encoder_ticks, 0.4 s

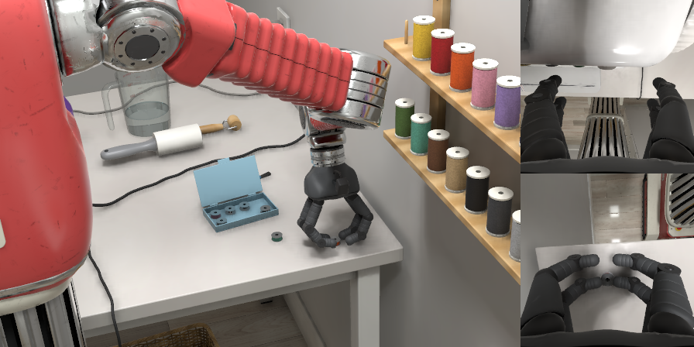R joints 25 57 -47 60 70 -79 -93, 336 -575 9, -31 2 -95, 4 100 0, 16, tips 18 -17 131, 18 15 131, -18 16 131, -18 -16 130. L joints 68 14 -77 91 -113 97 -17, 471 -6 245, 0 0 -100, 0 -100 0, 126, tips 18 74 147, 18 -74 147, -18 -74 147, -18 74 147. Torso joints 558. Camera -876 -155 878, 85 -20 -49, -27 -96 -6
2336,2693,1516,2729,2840,1150,994,16,18,-17,131,18,15,131,-18,16,131,-18,-16,130,2817,2204,1172,3081,767,3151,1856,126,18,74,147,18,-74,147,-18,-74,147,-18,74,147,558

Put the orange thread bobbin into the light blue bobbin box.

2335,2695,1516,2731,2841,1150,995,3,18,-11,131,18,7,131,-18,16,130,-18,-16,131,2817,2204,1172,3081,767,3151,1856,126,18,74,147,18,-74,147,-18,-74,147,-18,74,147,558
